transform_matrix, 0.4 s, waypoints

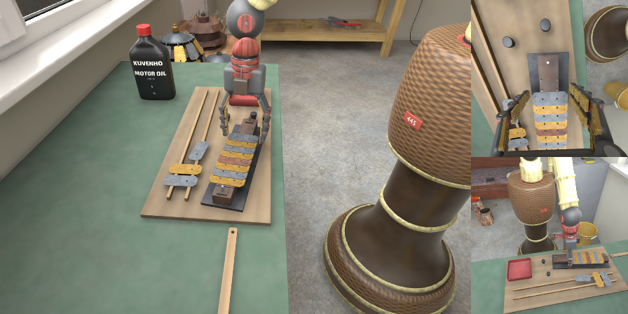R 649 -92 58, 3 5 -100, -87 49 0, 89. Camera 824 507 504, -18 -74 -65, -97 26 -2
matrix: -0.487 -0.873 0.029 0.649 -0.871 0.488 0.053 -0.092 -0.060 0.000 -0.998 0.058; gripper: 0.089

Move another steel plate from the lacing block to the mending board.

matrix: -0.487 -0.873 0.030 0.649 -0.871 0.488 0.053 -0.092 -0.061 0.000 -0.998 0.059; gripper: 0.075
